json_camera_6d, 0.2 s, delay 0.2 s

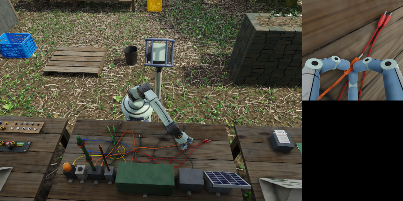R 274 329 1502, 51 56 65, 48 44 -76, 9, tips 0 -14 132, 9 5 130, -11 7 132. Base. Camera 1359, 0 -67 -74
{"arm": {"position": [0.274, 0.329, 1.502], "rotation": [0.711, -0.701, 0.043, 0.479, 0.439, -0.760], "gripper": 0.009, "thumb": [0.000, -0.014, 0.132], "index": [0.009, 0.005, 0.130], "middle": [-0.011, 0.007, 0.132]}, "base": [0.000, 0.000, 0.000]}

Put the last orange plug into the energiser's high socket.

{"arm": {"position": [0.273, 0.316, 1.487], "rotation": [0.711, -0.702, 0.043, 0.479, 0.439, -0.760], "gripper": 0.000, "thumb": [0.000, -0.011, 0.130], "index": [0.008, 0.004, 0.130], "middle": [-0.007, 0.004, 0.129]}, "base": [0.000, 0.000, 0.000]}
